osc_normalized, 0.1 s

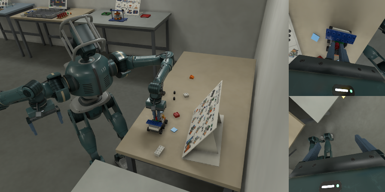R 369 -361 306, 0 0 -100, 0 -100 0, 110. L 453 201 104, 0 1 -100, -86 -51 0, 14. Base. Camera 1295 -411 996, -69 44 -58, 58 81 -7

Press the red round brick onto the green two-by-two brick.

[0.000, 0.000, 0.000, 0.000, 0.000, 0.000, -1.00, 0.000, 0.000, 0.000, 0.000, 0.000, 0.000, 0.99, 0.000, 0.000, 0.000]
